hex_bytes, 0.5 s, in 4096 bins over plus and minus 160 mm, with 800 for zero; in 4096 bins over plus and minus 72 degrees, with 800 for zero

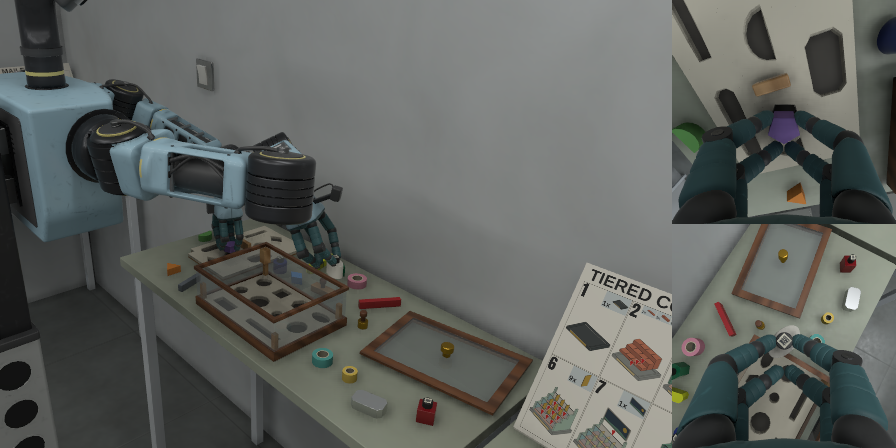R 3 525 1038, 45 88 -13, -27 0 -96, 14, tips 19 -15 131, 19 16 131, -19 8 128, -19 -8 128. L -244 665 1371, 0 100 0, 44 0 -90, 19, tips 19 17 131, 19 -18 131, -19 -9 128, -19 8 128. Base. Camera 704, 2 40 92, 100 -4 0

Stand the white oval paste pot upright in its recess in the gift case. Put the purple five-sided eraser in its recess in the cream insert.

54D6EAB4E85F80074DFF08008008008007F37F98007EA7F48008167F48047FF8037FF805806F6F800800800800800800800800800800800800800800800
